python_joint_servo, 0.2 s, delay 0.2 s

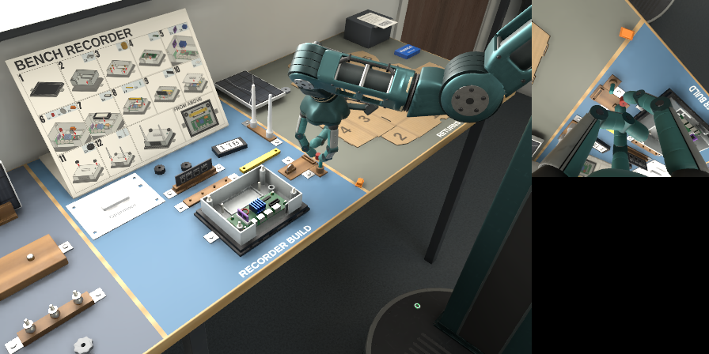R joints 65 26 68 -40 -104 -79, 197 -419 873, 0 -1 -100, 99 13 0, 21, tips 0 28 108, 13 7 153, -13 7 153. Torso joints 773. Base. Camera 846 68 1486, -54 -54 -65, -71 70 1
arm.servo_j([1.139, 0.462, 1.189, -0.693, -1.813, -1.385])
arm.gripper.move(0.021)
arm.move_thumb(0.000, 0.028, 0.108)
arm.move_index(0.013, 0.007, 0.153)
arm.move_middle(-0.013, 0.007, 0.153)
torso.move(0.773)
base.move(0.000, 0.000, 0.000)

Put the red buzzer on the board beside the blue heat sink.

arm.servo_j([1.143, 0.501, 1.178, -0.694, -1.825, -1.401])
arm.gripper.move(0.006)
arm.move_index(0.010, 0.005, 0.151)
arm.move_middle(-0.010, 0.006, 0.152)
